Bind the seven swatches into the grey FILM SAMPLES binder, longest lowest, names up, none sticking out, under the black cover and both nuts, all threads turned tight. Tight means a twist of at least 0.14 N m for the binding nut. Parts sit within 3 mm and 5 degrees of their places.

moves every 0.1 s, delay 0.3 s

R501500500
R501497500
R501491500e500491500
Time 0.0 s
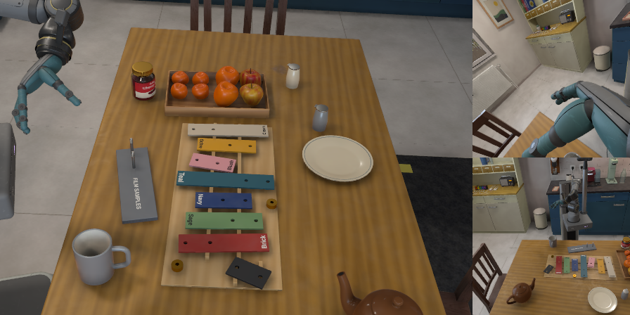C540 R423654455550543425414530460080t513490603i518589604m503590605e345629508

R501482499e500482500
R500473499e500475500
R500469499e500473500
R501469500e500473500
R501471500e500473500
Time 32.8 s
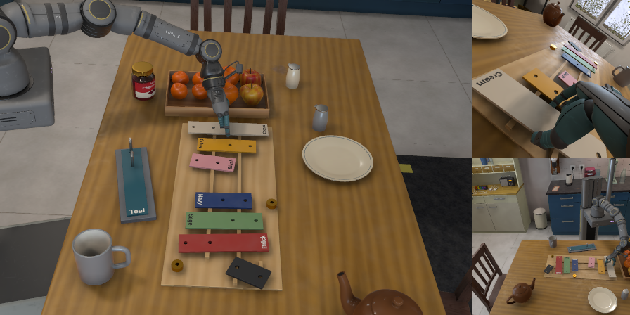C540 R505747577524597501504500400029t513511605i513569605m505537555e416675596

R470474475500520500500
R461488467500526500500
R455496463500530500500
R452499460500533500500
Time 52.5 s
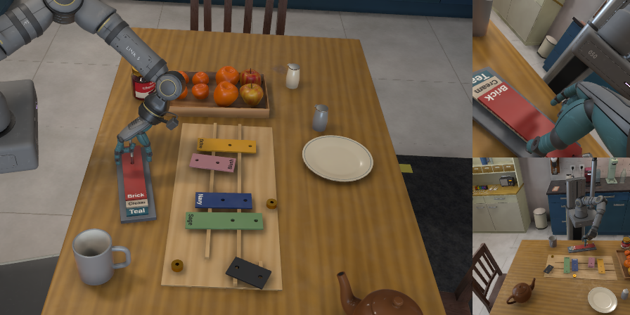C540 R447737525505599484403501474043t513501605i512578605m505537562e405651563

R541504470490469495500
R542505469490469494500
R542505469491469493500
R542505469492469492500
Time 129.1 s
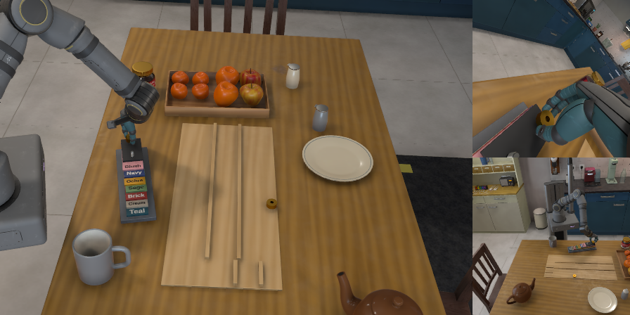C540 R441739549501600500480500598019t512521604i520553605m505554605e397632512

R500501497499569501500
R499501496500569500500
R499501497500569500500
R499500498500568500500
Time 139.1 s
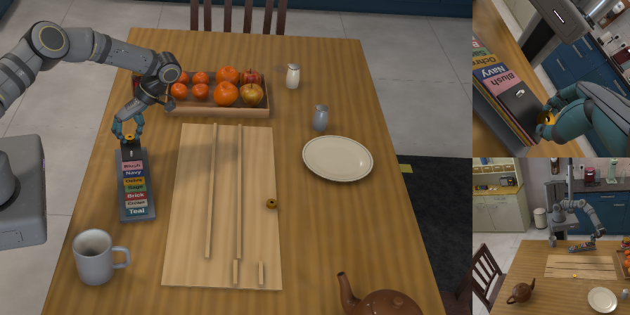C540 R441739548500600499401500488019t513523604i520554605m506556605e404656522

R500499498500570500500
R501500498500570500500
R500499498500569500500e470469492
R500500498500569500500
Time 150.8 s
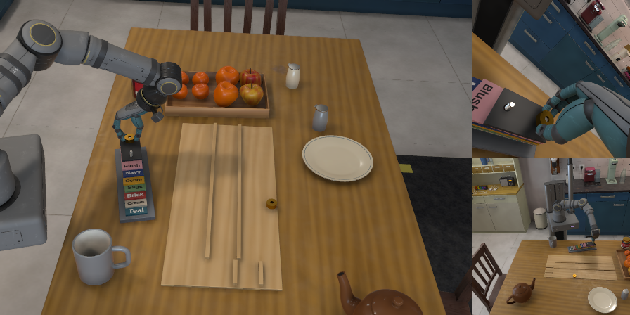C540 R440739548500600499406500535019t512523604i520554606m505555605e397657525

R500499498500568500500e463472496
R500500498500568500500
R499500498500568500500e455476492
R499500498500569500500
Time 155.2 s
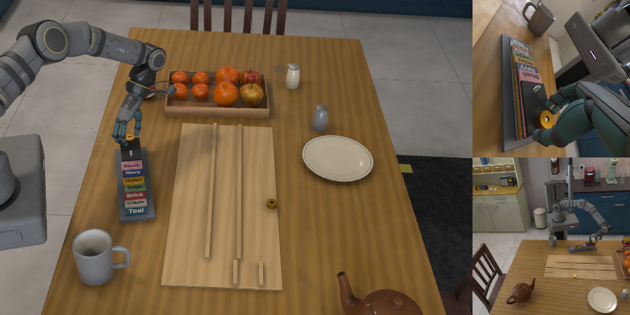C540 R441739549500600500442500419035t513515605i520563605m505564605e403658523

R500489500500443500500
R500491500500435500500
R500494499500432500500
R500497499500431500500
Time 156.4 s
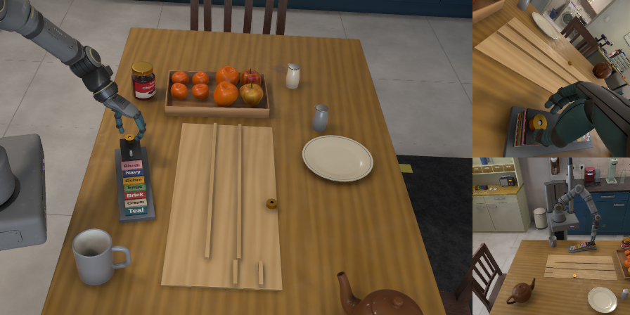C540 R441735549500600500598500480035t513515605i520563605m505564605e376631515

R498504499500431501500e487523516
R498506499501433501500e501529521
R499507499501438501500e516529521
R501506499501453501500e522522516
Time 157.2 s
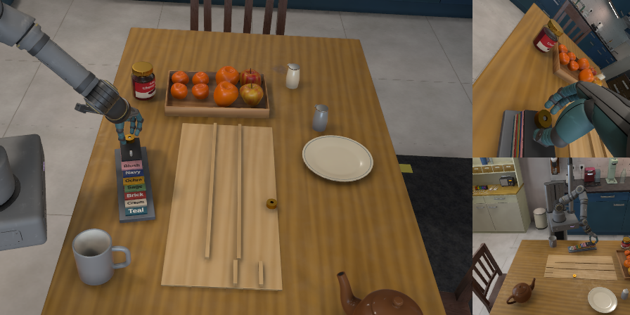C540 R440738548500600499538501593035t513515605i520563605m505564605e375639520

hold
hold
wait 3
Rt504514500i498493501m498492501
Rt503512501i499493501m498493502
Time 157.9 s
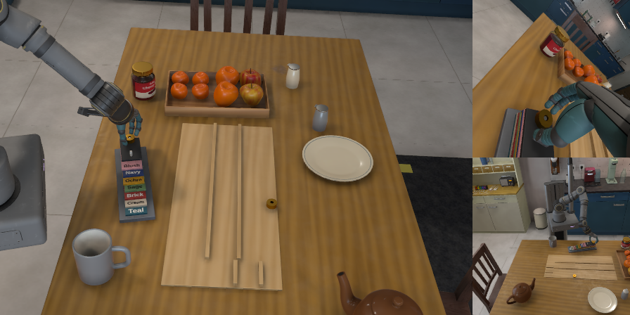C540 R440739548500600499535501594035t513515605i520563605m505564605e376640521

Rt502512501i499493501m498493502
R501500500t502514499i499493501m500492501
R501500500t502519496m500490499
Rt503523494i499493500m501490498
Rt502523494i499492500m501488497
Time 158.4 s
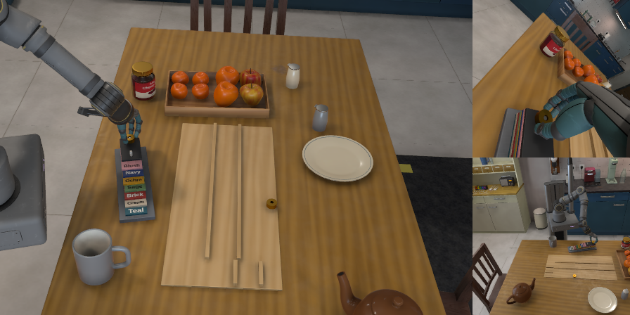C540 R440738548500600499535501594021t515523606i519558607m503557607e376640521

Rt501523494i499490499
Rt499523493m501489496
Rt498522493
hold
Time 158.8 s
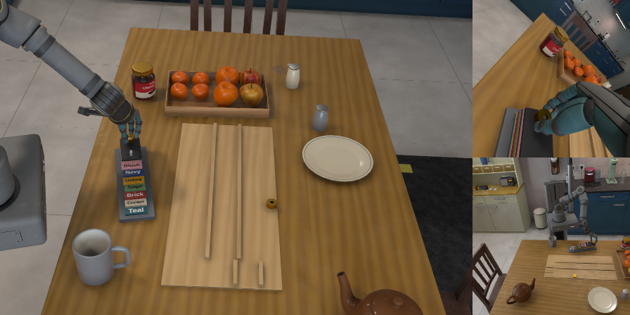C540 R441738548500600500535501594018t517526607i519559609m503555609e376640521

hold
R500501500500514500500
R500501500500530500500
R500501500500545500500e476490491
R500501499500554500500
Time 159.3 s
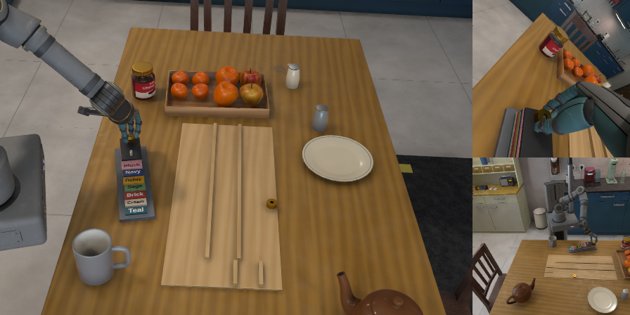C540 R441738548500600500536500593018t516526607i519559609m503554608e375640521

R500501499500559500500
R501501499500561500500
R501501500500561500500
R501501500499562500500
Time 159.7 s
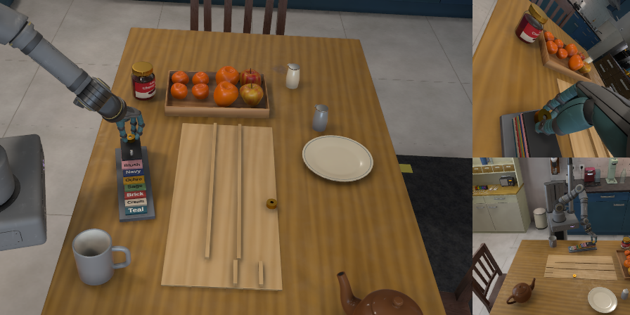C540 R440738549500600500576500565018t514525607i519558609m503554608e369635517

R500501499499562500500
R499501499499561501500
R498501498499557501500
R498501498500549501500e518519513
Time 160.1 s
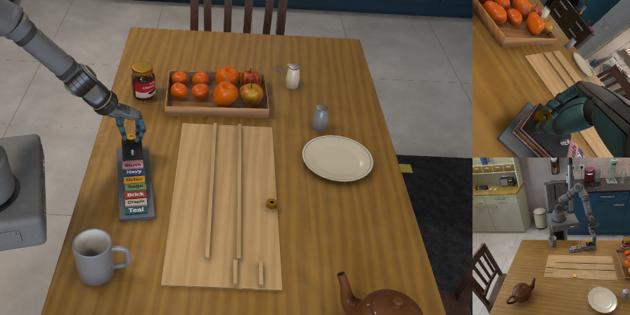C540 R441738549500600500600500502018t513525607i519558609m503555609e375632515

R498501498500533501500
R499501499500518501500
hold
hold
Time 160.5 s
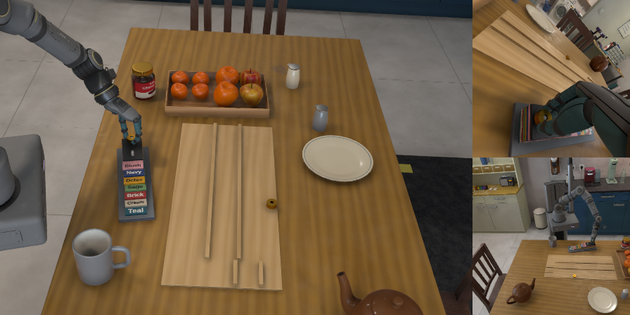C540 R441738549500600500582500443018t510526607i519558609m503556609e380638520

hold
hold
Rt504503499i499495499m500493498
Rt501500500i500499500m500499500
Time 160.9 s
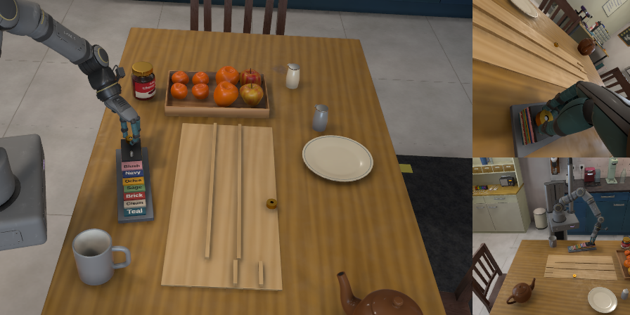C540 R441738549500600500576500435018t509526606i519557609m503557609e381639520

Rt500499500i500502500m500501500
Ri499503500m500502500
Rt501499500i499503500m500503500
Rt501498500i499505500m500503500
Rt503495498i499506497m500505498
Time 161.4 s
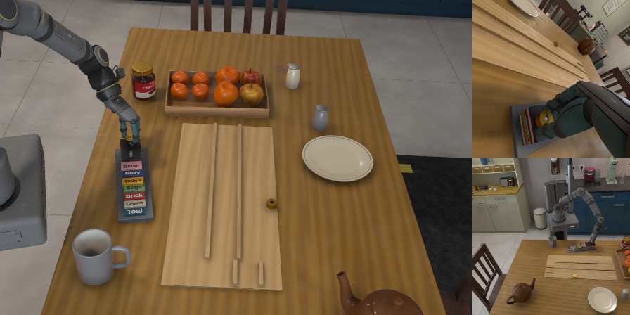C540 R440738549500600500576500435022t508523606i519558609m503559609e381639520

Rt503493498i500509496m501507497
Rt503492498i501509495m502507497
Ri502504498m502503498
Rt501497500i501499500m501499499
Rt501500500i501497501m500497499
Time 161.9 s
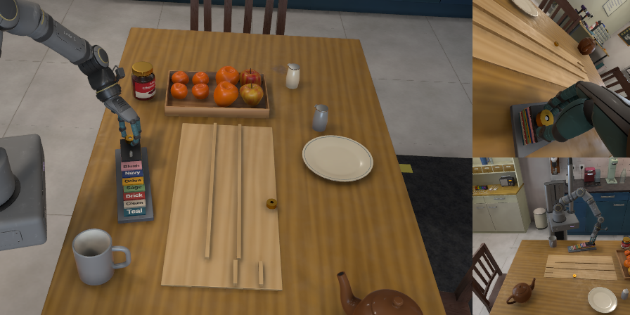C540 R440739549499600500576500435033t511518605i518564606m504565607e381639520

R501498499500492500500m500497500
R502495498500478500500
R501494498500473500500i500499500
R501496498500480500500
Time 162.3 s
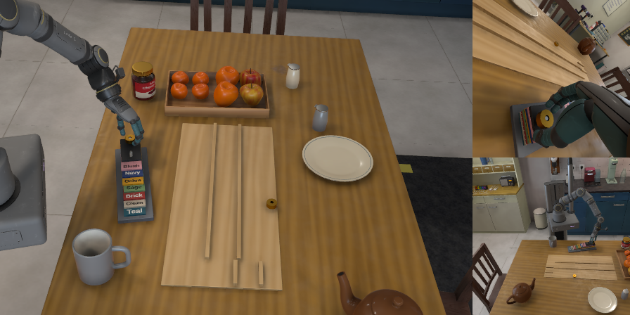C540 R440739549499600500576500435038t513514604i520565605m505565605e381638520

R501500498500490500500
R501504499
R501505499
hold
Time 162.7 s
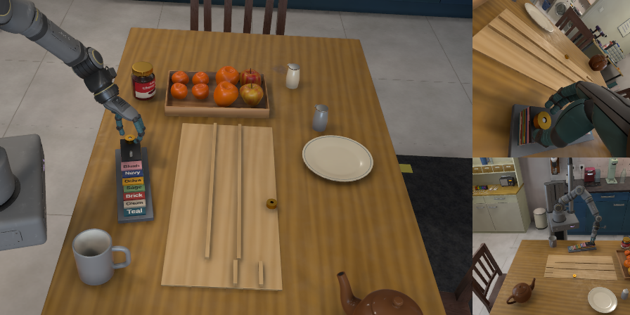C540 R441737549500600499590500456036t513515604i520564605m505564606e379634517

hold
hold
hold
Rt503512500i498493501m498491500
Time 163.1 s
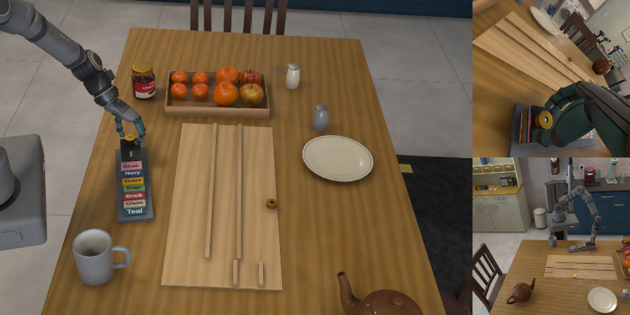C540 R441739548500600499590500457036t513515604i520564605m505564606e379635518

Rt503512501i499493501m498493502
Rt502513501i499493501m498493502
Rt502513499i500493500m500492500
Rt502517497i500493500m500490499
Rt502522495m500489498
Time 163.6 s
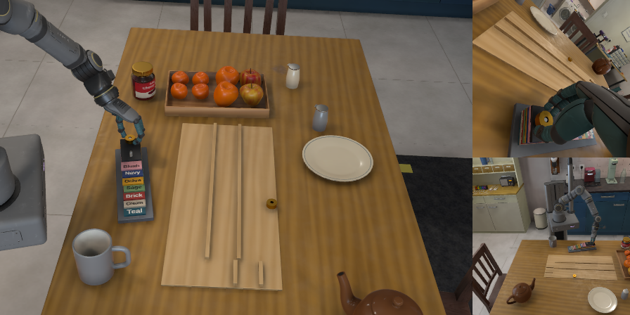C540 R441739549500600499590500457023t515522605i519558606m503557607e378635518

Rt501523494i499493500
Rt500523493m501490497
R501501499t499523493i498491499
hold
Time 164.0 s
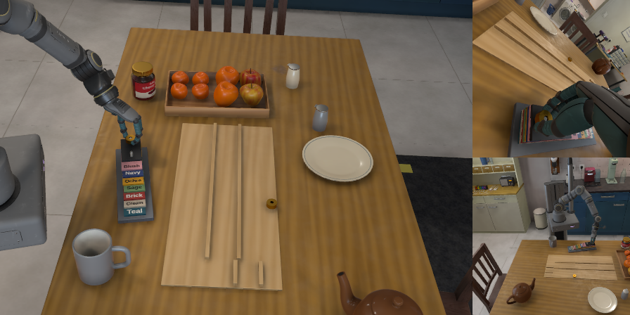C540 R441738549500600499590500457018t516525607i519557608m502555609e378635518

hold
R501501499500509500500
R501501499500518500500
R501502499500527500500
R501502498500532500500
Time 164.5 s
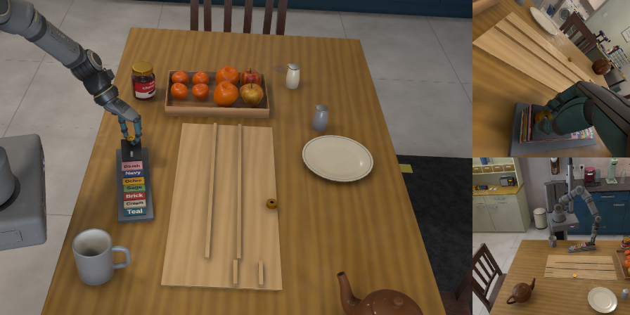C540 R441738549500600499590500457018t516526607i518558608m502556609e378635518

R501502498500533500500
R500501498500530501500
R499501498500521501500
hold
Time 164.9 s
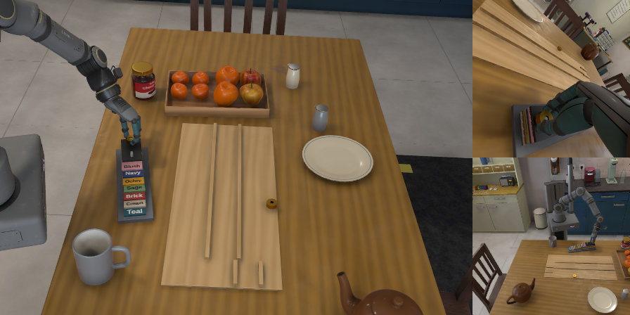C540 R441738549500600500574499433018t511526606i519557608m503557609e382640521

hold
R500501499
hold
hold
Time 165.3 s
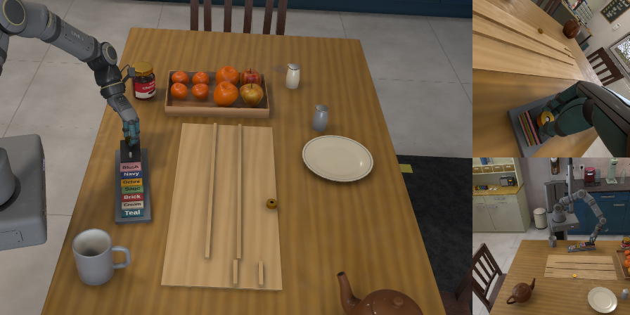C540 R441738548500600499557499418018t507526606i519556608m503559610e384642522

R500502500
R500503500
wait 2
R500503500t513508498
Rt515507498
Rt516508498
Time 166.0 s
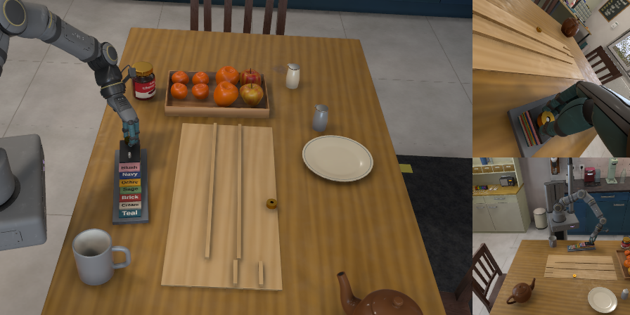C540 R441738548500600499557499418018t507527606i519556608m503559610e384643522

Rt517513497
Rt517519495m500491497
Rt517524493
Rt514524492
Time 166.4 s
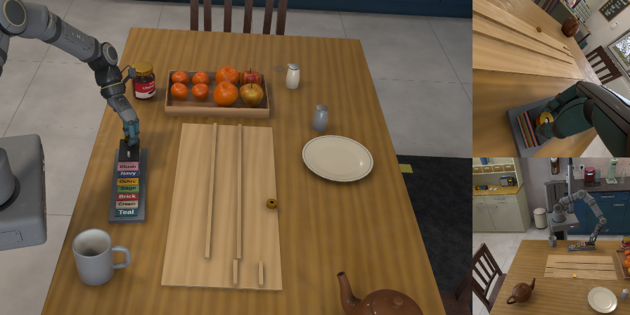C540 R441739549500600499557499418019t513522607i518554608m503554609e384643522

Rt491502499
Rt488492503i500497500m500495499
Rt490490504m500495499
Rt491487503m501494498
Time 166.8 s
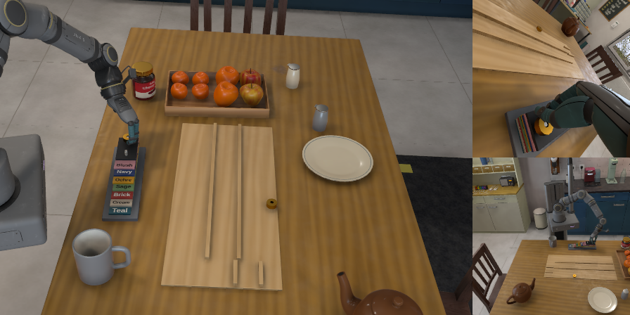C540 R441739549500600499557500418000t529542601i517549607m503548607e384643522

Rt496491502
Rt497490502m500498499
Rt501495501
Rt502500500
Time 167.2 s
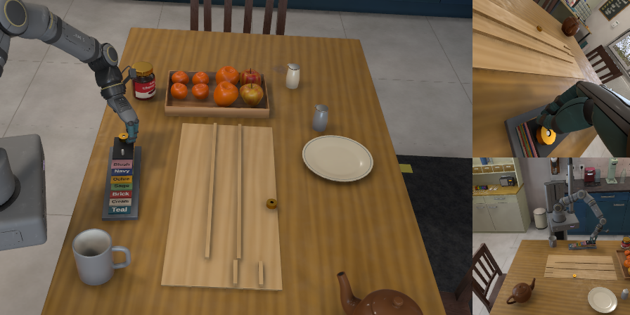C540 R441739549500600500557500418002t517530605i518547607m504542605e384643522

Rt502506498
R500500498t503506499
Rt502505499
hold
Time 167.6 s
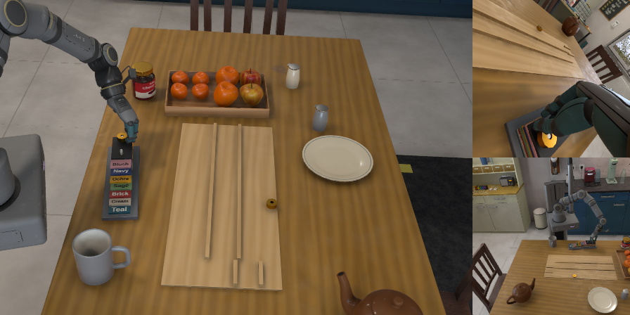C540 R441739549500600500557500418004t518527606i518547607m503542605e384643522

hold
R501495499t493500500i502500499m502504501
R501492499500499500500t493494500i503508500m502511501
R500489500500492500500t494488500i502512500m501516501
R500490500500483500500t497482500i501515500m501518500
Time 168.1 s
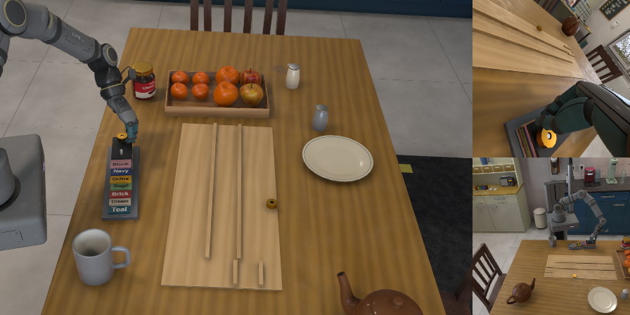C540 R441739548500600500557500418000t520532605i518547607m503542605e384643522

R498492500500466500500t497482499i500512499
R496496500500451500500t497485499
R494498500500440500500t499495499
R492499501500436500500t500501500
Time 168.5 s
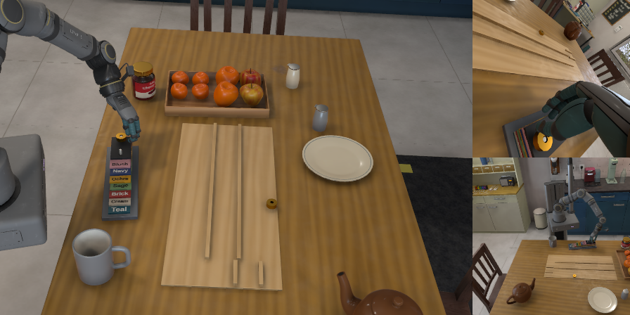C540 R441736548500600499566500425026t514520605i520559606m505559606e381638520

R492500501500435500500t501504500
R491500501501435501500
R491501501501435502500
R490500500500435502500
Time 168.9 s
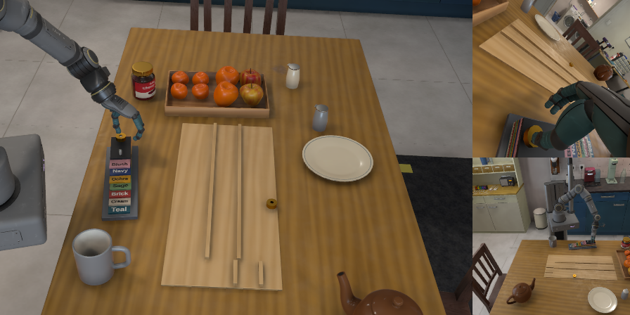C540 R439735549501600499598499481039t512512604i520564606m505564605e374630514

R491500500500435501500
R493498501501435501500e495526519
R496498501501435501500e516524520
R499499501501435501500e532521519
